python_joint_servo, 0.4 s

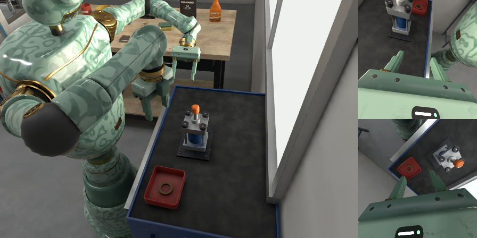R joints 125 34 -97 113 -98 110 69, 367 -117 282, 0 0 -100, 44 90 0, 60. L joints 69 80 -73 119 146 -68 134, 363 225 152, -1 -77 -64, -100 0 1, 70. Torso joints 417. Base. Camera 575 -636 795, -19 68 -71, 97 22 -5
right.servo_j([2.179, 0.595, -1.689, 1.979, -1.705, 1.919, 1.197])
right.gripper.move(0.060)
left.servo_j([1.209, 1.389, -1.275, 2.083, 2.549, -1.195, 2.331])
left.gripper.move(0.070)
torso.move(0.417)
base.move(0.000, 0.000, 0.000)

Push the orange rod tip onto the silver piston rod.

finish()
